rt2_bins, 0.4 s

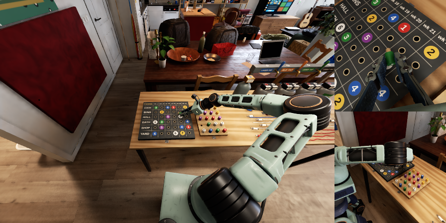R 561 89 858, 19 62 -76, 95 -30 0, 21. Base. Camera -4 144 1535, 64 8 -77, 12 -99 0

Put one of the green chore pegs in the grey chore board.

0 128 126 136 91 136 130 232 128 128 128
